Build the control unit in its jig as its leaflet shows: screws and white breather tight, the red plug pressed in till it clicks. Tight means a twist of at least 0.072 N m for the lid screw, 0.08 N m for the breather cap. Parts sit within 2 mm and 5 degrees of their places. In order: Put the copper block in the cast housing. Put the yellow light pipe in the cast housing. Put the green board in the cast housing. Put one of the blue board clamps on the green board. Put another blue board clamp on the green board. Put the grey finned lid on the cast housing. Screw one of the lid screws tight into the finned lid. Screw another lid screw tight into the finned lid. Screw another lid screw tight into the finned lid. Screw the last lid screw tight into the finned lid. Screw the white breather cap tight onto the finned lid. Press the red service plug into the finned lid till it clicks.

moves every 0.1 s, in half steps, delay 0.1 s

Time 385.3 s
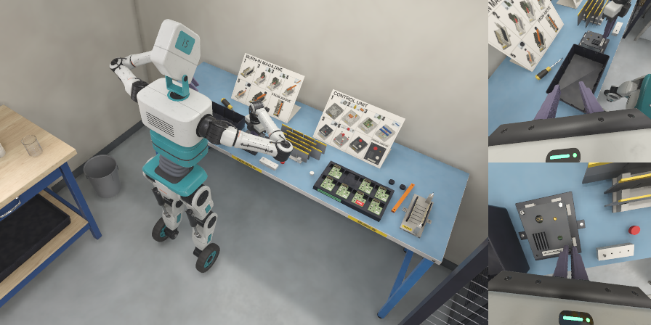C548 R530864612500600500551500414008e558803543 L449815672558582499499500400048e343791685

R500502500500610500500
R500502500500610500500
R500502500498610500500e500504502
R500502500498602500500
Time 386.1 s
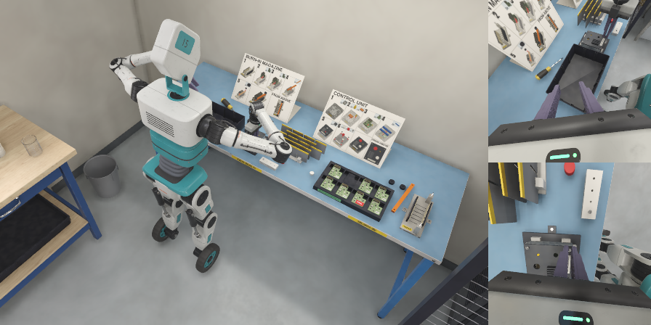C548 R530864612500600500436500423008e557805542 L449815672557582499499500400048e343791685

R500502500500500500515
R500502500500500500505
hold
hold
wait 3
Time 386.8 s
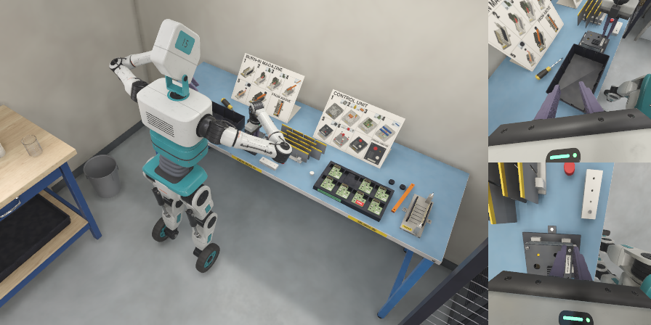C548 R530864612500600500436500423013e557805542 L449815672558582499499500400048e343791685

hold
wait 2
R500486500
R502468498500492500500
R508458489500462500500
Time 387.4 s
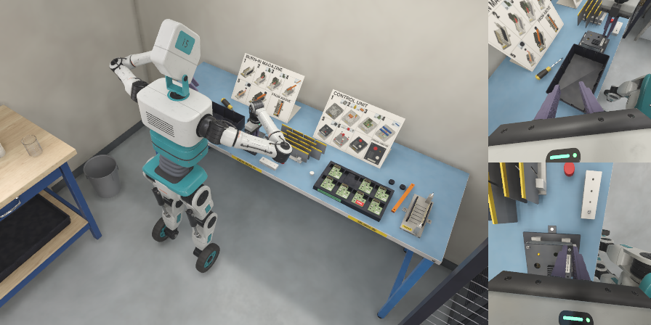C548 R530862612500600500437500422013e557805542 L449815672557582499499500400048e343791685

R514458478500432500500
R522470469500422500500
R529484462500424500512
R530496458500426500500
